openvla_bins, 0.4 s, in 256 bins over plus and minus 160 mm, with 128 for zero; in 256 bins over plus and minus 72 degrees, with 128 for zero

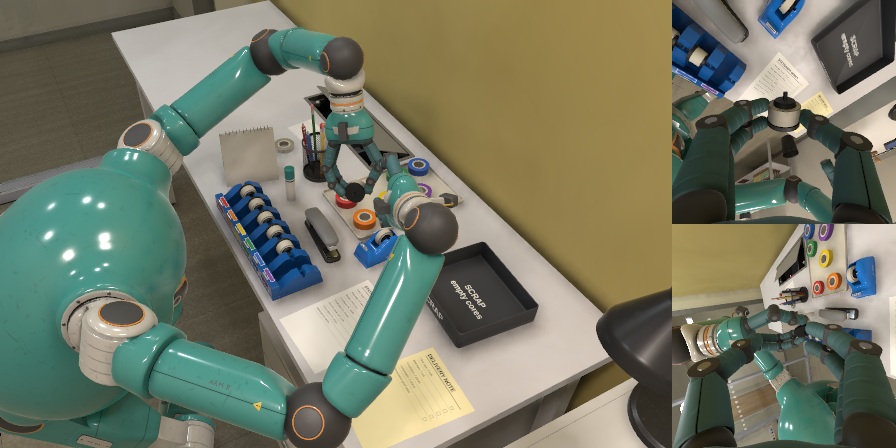R 82 -67 1067, -20 -31 93, 7 94 33, 47, tips 0 -33 146, 12 32 147, -12 32 147. L 36 -70 1164, 11 90 42, 94 4 -34, 31, tips 0 24 145, 12 -23 147, -12 -25 147. Base. Camera 985, 0 -74 -68

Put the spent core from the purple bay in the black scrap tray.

128 128 128 128 128 128 96 128 128 128 128 128 128 128 128 128 148 109 102 114 84 113 32 128 128 128 128 128 128 128 128 128 128 128 128
